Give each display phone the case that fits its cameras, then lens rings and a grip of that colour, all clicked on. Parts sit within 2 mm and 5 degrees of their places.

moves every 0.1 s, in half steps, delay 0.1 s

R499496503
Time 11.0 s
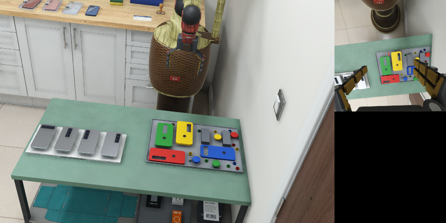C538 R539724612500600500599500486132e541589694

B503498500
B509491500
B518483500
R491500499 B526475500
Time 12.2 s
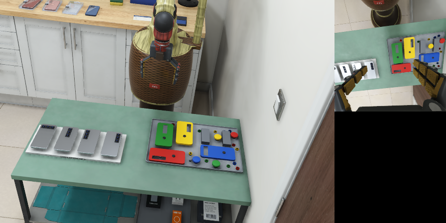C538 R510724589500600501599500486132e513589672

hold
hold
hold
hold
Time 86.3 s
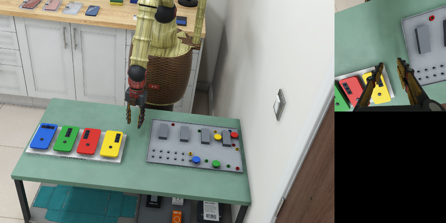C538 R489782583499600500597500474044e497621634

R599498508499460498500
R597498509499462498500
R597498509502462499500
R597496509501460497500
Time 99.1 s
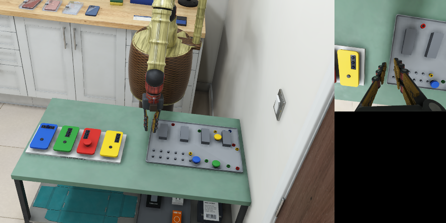C538 R508779572499600499600501510024e510622631

R612498535501518497500
R612498535499518498500
R612498535499520498500
R612496533501520497500
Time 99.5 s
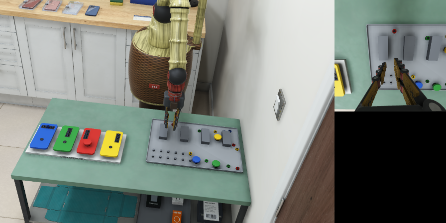C538 R532779579499600500600501496024e524620634

R612496535501518497500
R612496533501518497500
R612496535499518498500
R612496535499518498500
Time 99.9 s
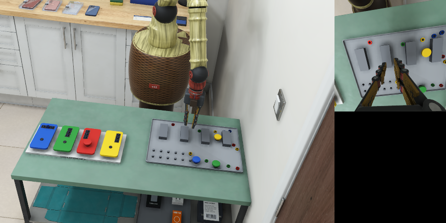C538 R556779586499600500598501483024e538620638

R614496535501518497500
R614496533501520496500
R614498533499520496500
R612504533499518498500
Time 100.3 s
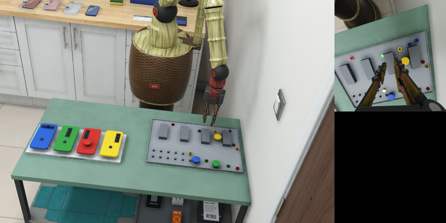C538 R580779593499600500595501469024e551621642

R610512534501518497500
R598530531501516497500
R581544524501514497500
R549544516
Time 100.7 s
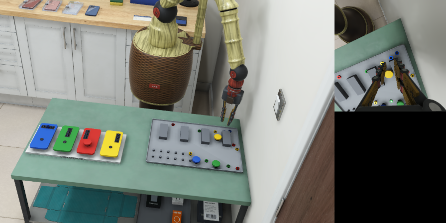C538 R604784601499600500590501456024e567629645

R521534506
R503516501
hold
hold
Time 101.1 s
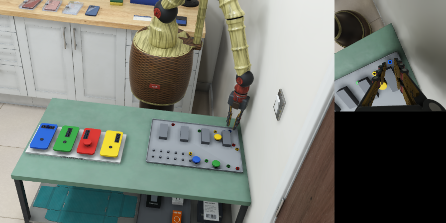C538 R609790602499600500589501454024e570633644

hold
hold
hold
hold
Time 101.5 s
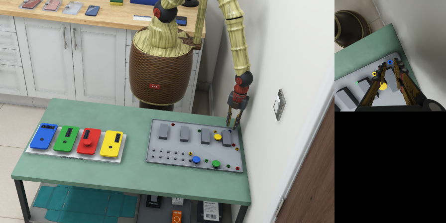C538 R609790602500600500589500454024e570633644

R496496501
hold
hold
R497498503
hold
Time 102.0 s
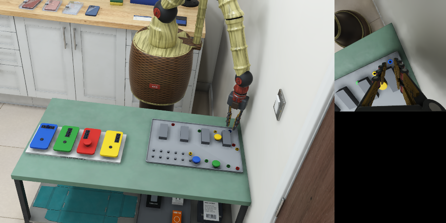C538 R609790602500600500589500454024e570633644

R499508503
R501526502
R499538503
R498534501
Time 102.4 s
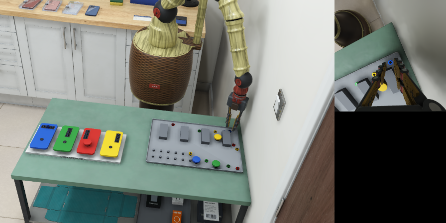C538 R609793602500600501589500454024e571635643

R498520501
R499506503
hold
hold
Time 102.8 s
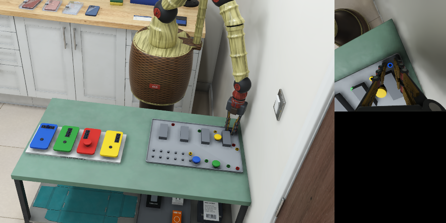C538 R609799602500600500589500454024e572639641

R499498503500502500476
hold
hold
hold
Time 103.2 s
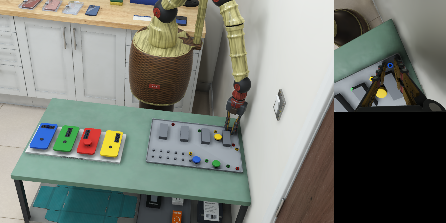C538 R609799602500600500589500454024e572639641

hold
hold
hold
hold
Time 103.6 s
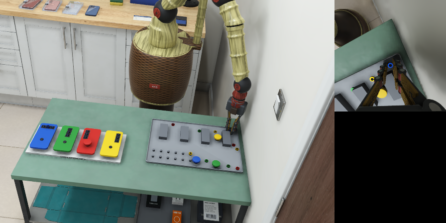C538 R609799602500600500589500454016e572639641

hold
hold
hold
hold
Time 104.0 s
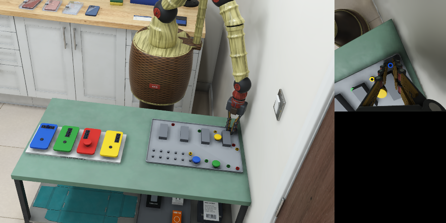C538 R609799602500600500589500454015e572639641

R499480503
R494460502
R481432500
R459420496500504500500
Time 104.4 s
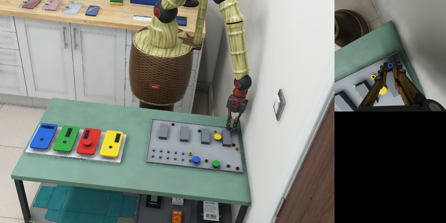C538 R607792602500600500589500454015e569633644

R428432492500508500500
R400460490500510500500
R387484488501512502500
R384492487501512502500
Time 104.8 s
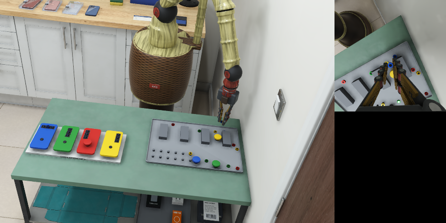C538 R592783600501600500586499449015e560625645

R384498487501512502500
R385498489499512503500
R383498489499512503500
R382496487499512503500
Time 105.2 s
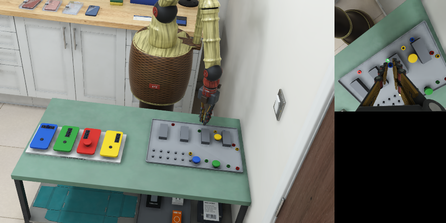C538 R566782597501600500580499440015e544620641

R382498487501512502500
R384498487499512503500
R384498487499512503500
R384496487499512503500
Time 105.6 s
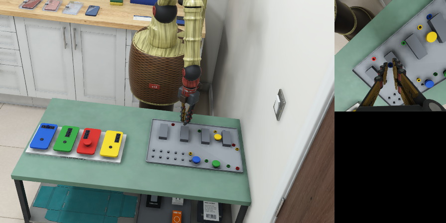C538 R545783594501600500576499435015e533619639

R384496487501512502500
R383498489501512502500
R382498487501512502500
R384498487499512503500
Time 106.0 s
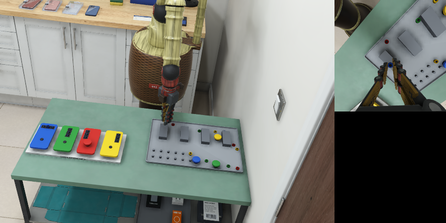C538 R518782591501600500569500427015e515619637

R384498487499512503500
R382498487499512503500
R382496486499512503500
R384496485501512502500
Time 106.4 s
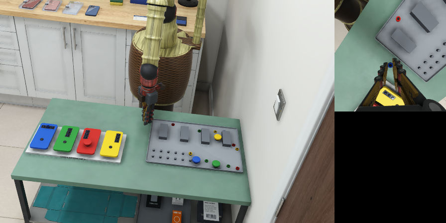C538 R497783589501600500563499422015e504620636

R384498485501512502500
R382498487501512502500
R382498487499512503500
R384496485499512503500
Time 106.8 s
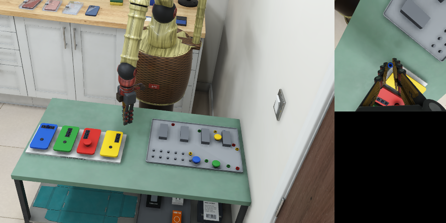C538 R473783586501600500556500417015e490622636

R384498487501512502500
R384498487501512502500
R384498487499512503500
R384496485499512503500
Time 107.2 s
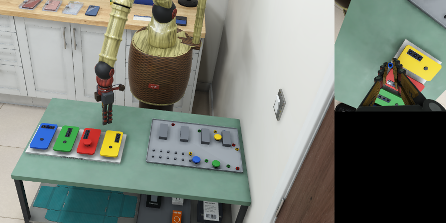C538 R449783583501600500549500413015e477626636

R386496486499512503500
R386496486501512502500
R387498488501512502500
R386496486499512503500
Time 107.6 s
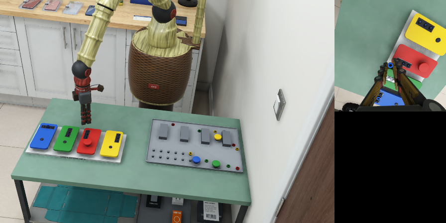C538 R425783580501600500541500409015e464632636

R389498488499512503500
R391500489499512503500
R396506489499510503500
R406510490499510503500
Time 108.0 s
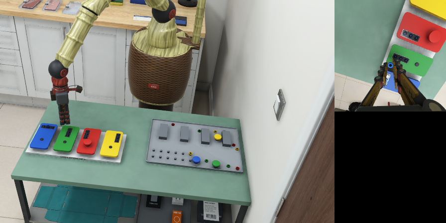C538 R401783577501600500533499405015e452641636

R437516493
R467516496501504502500
R489510499
hold
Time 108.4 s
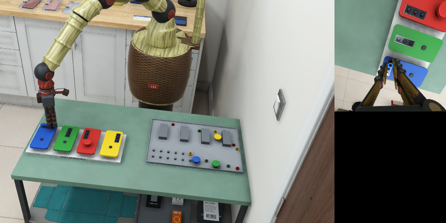C538 R389787576501600500529500404015e444650636

R503496501499500503500
hold
hold
R503496501
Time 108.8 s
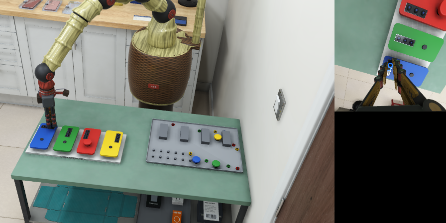C538 R389788576500600500529500404015e444651635

hold
R504494501
R507494502
hold
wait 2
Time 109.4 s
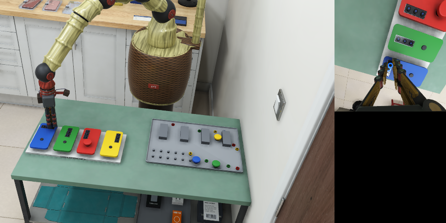C538 R389787576500600500529500404015e445650635

R501504502500506500500
R501510502500510500500
R503510501500508500500
R502504499
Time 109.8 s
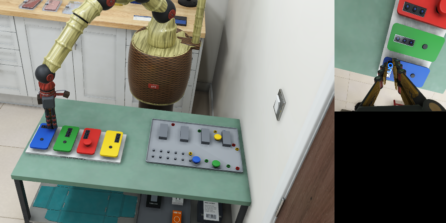C538 R389789576500600500524500403015e444651635

R503502501
R503504503
R503506503
R505508503
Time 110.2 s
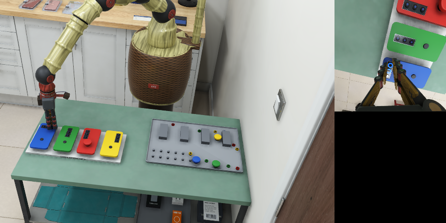C538 R389791576500600500524500403015e444653635

R505512503
R506514504
R506514504
hold
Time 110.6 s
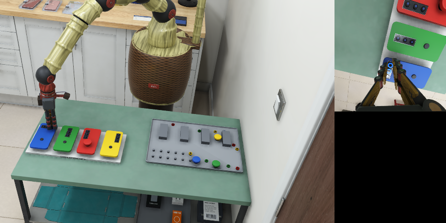C538 R389791576500600500524500403014e444653635

hold
R505508503
R504504501500500500510
R504502501500500500507
hold
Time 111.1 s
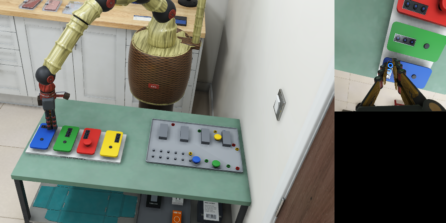C538 R389791576500600500524501403014e444653634

hold
hold
hold
R503500503
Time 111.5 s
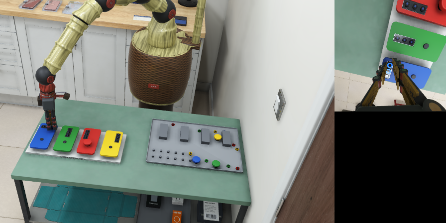C538 R389791575500600500524500403021e444653634

R504486505
R510468505500498500529
R540452508500486500500
R578450513500474500500
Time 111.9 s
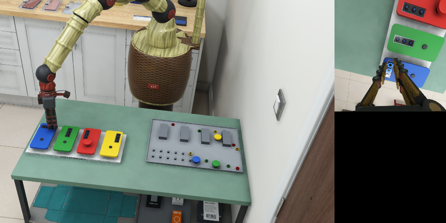C538 R390788576500600500525500403022e445651635

R604466517500464500500
R611484519500460500500
R613496518499460498500
R611498517501460497500
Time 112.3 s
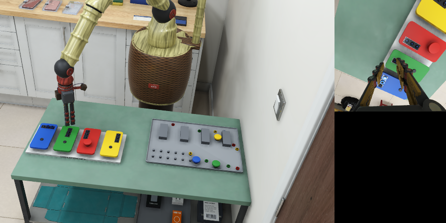C538 R411782579499600500549500413044e455638637

R611496517502460499500
R613496518500460500500
R616496519499460498500
R613496518501460497500
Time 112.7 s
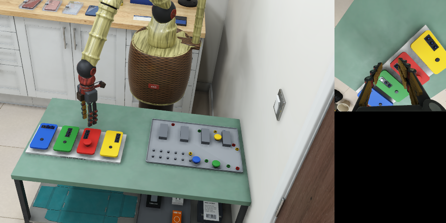C538 R437782583499600499574500433050e470628637

R611498519501460497500
R611498517499460498500
R613498518500460500500
R613496518500460500500
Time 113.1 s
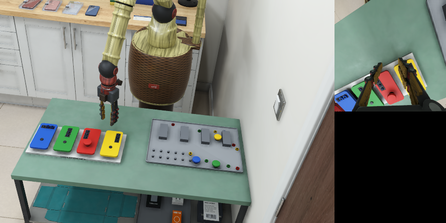C538 R457782586500600499589500454050e479624638

R613498518501460497500
R611496517501460497500
R611498517501460497500
R611498519499460498500
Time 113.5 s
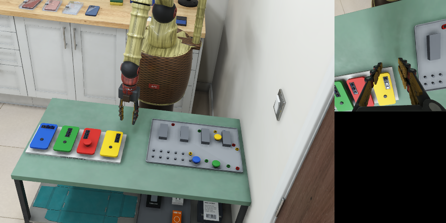C538 R481782589499600500598501482050e492621638

R611496519499460498500
R611496519499460498500
R611498517499460498500
R611498517501460497500
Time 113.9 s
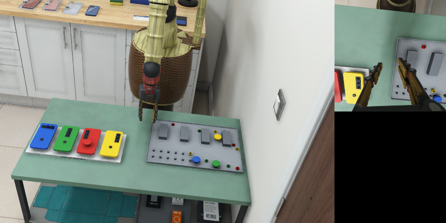C538 R504782593499600500599501511050e506618639

R611496517501460497500
R611496517499460498500
R611496517499460498500
R611498517501460497500
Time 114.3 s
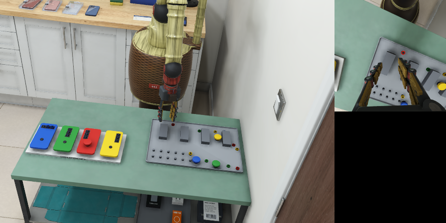C538 R527782596499600500592501540050e520617640

R611498517501460497500
R611498517501460497500
R611496517499460496500
R611496517499460496500
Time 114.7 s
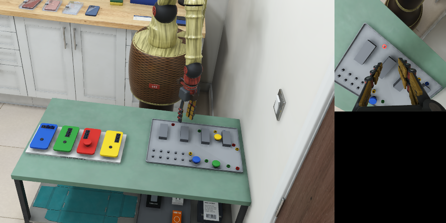C538 R553782600499600500574501567050e537618643

R611496517501460497500
R610496515501460497500
R612496514501460497500
R611496517499460498500
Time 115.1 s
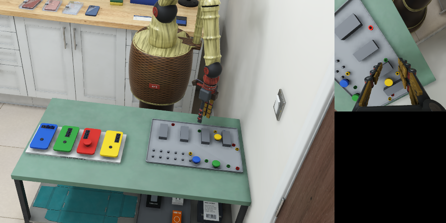C538 R577782603499600500551500586050e550620646

R611500517499460498500
R611506517501460497500
R602518516501462497500
R588528514501468497500
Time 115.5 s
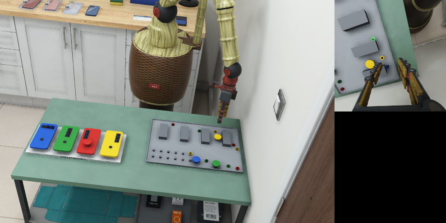C538 R597783606499600500528500596050e560623648

R557532509499480498500
R528528503499490496500
R507514502
hold
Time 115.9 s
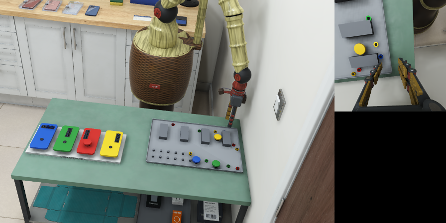C538 R608790608500600500515500599050e569630648

hold
R499498503500500500500
hold
R498500501
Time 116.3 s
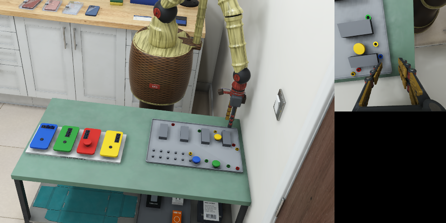C538 R607790608500600500515500599050e569631647

R498514501
R497532503
R497534505
R499524503
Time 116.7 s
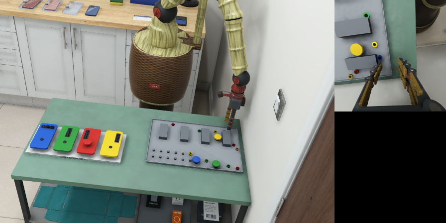C538 R607796608500600500515500599050e571635646

R500510500
R497504503
hold
R497498503
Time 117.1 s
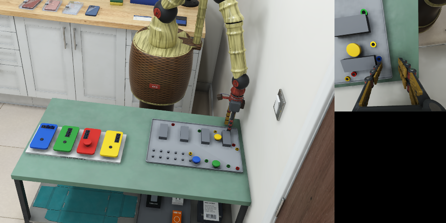C538 R607798608500600500515500599050e572637645

hold
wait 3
R497496503
R495496504
hold
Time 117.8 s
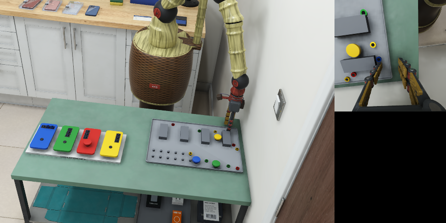C538 R607798608500600500515500599050e572637645

hold
hold
R492498502
R485498505
R481496506
